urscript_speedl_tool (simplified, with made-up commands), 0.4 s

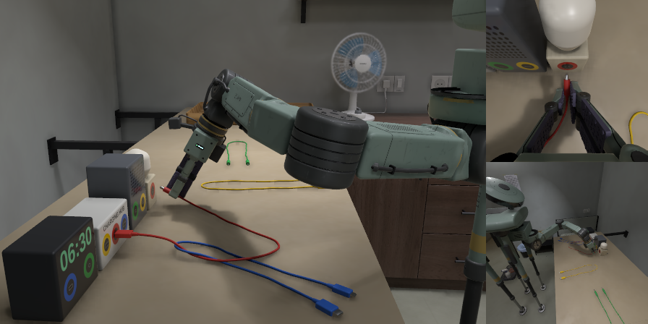R -144 312 921, -50 86 4, 8 1 100, 10. Base. Camera 354, 0 26 96, 100 0 0

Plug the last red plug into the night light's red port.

speedl(in_tool([0.003, 0.002, 0.008, -0.01, -0.20, -0.01]), a=5)
rq_move(255)
set_base([0.000, 0.000, 0.000])
